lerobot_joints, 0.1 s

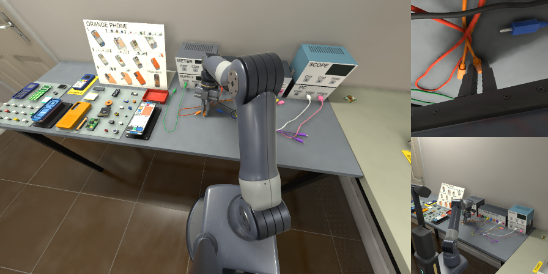R joints -22 47 61 13 94 -148, 483 230 836, -41 8 -91, -20 -98 1, 11. Torso joints 343. Base. Camera 10 163 1355, 53 7 -84, 13 -99 0
{"j1.pos": -22.4, "j2.pos": 46.8, "j3.pos": 60.6, "j4.pos": 13.2, "j5.pos": 93.6, "j6.pos": -147.6, "grip.pos": 10, "t1.pos": 343.0, "forward.pos": 0.0, "left.pos": 0.0, "turn_left.pos": 0.0}

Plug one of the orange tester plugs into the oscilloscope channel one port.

{"j1.pos": -22.3, "j2.pos": 46.6, "j3.pos": 60.4, "j4.pos": 13.5, "j5.pos": 93.9, "j6.pos": -146.7, "grip.pos": 0, "t1.pos": 343.1, "forward.pos": 0.1, "left.pos": 0.0, "turn_left.pos": 0.0}
